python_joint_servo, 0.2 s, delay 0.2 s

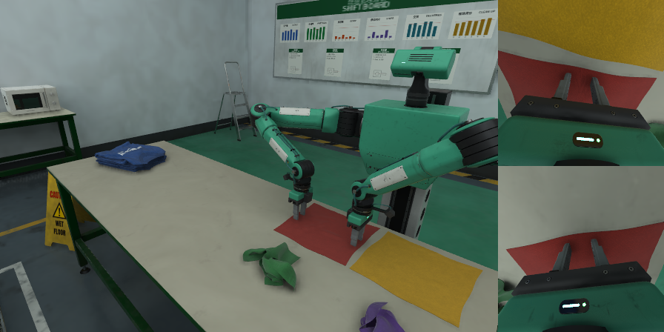R joints 95 61 -124 133 71 -67 -14, 384 -273 814, -1 0 -100, -100 1 1, 40. L joints 106 2 -129 117 88 -50 20, 383 -19 813, 0 1 -100, 100 0 0, 39. Torso joints 607. Base. Camera 1298 297 1459, -67 -64 -37, -69 72 0
right.servo_j([1.662, 1.069, -2.170, 2.323, 1.233, -1.173, -0.253])
right.gripper.move(0.040)
left.servo_j([1.848, 0.040, -2.245, 2.048, 1.531, -0.869, 0.354])
left.gripper.move(0.039)
torso.move(0.607)
base.move(0.000, 0.000, 0.000)

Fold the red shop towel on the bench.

right.servo_j([1.661, 1.069, -2.171, 2.322, 1.233, -1.171, -0.253])
right.gripper.move(0.032)
left.servo_j([1.845, 0.041, -2.246, 2.048, 1.528, -0.865, 0.355])
left.gripper.move(0.032)
